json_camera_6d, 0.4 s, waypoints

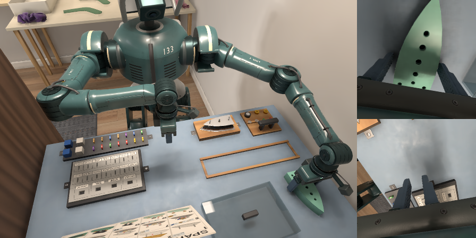R -35 62 740, 0 66 75, 10 75 -66, 23. L 449 239 755, -1 67 75, -97 17 -16, 88. Base. Camera 743, 0 -67 -74
{"right": {"position": [-0.035, 0.062, 0.740], "rotation": [0.995, -0.078, 0.065, 0.101, 0.746, -0.658], "gripper": 0.023}, "left": {"position": [0.449, 0.239, 0.755], "rotation": [0.231, 0.726, -0.648, -0.973, 0.169, -0.159], "gripper": 0.088}, "base": [0.000, 0.000, 0.000]}

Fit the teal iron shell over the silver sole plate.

{"right": {"position": [-0.035, 0.062, 0.740], "rotation": [0.995, -0.078, 0.065, 0.101, 0.746, -0.658], "gripper": 0.023}, "left": {"position": [0.450, 0.240, 0.755], "rotation": [0.240, 0.721, -0.650, -0.971, 0.179, -0.159], "gripper": 0.079}, "base": [0.000, 0.000, 0.000]}
